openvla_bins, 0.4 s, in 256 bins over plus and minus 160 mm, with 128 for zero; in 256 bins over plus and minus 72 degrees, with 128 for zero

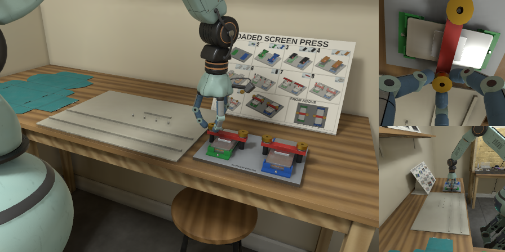R 66 -5 854, -2 90 43, -69 30 -66, 25, tips 0 -20 146, 18 10 147, -18 10 147. Base. Camera 424, 3 -90 -42

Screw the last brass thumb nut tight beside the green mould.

127 128 128 128 123 125 57 128 127 128 130 129 128 127 128 128 128 128 128
